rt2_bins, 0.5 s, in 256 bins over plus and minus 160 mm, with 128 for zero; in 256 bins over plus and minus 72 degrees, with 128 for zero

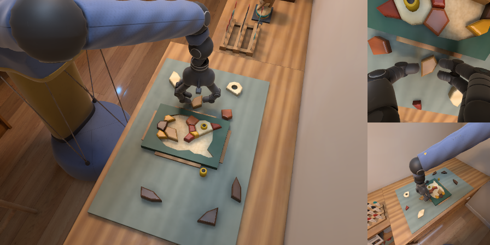R 708 41 44, 0 0 -100, -93 -38 0, 39, tips 0 -31 159, 15 30 160, -15 31 160. Base. Camera 980 -578 893, -26 49 -83, 88 47 0

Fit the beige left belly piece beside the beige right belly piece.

0 128 128 116 128 128 129 188 128 128 128 128 128 128 128 128 128 128 128 128
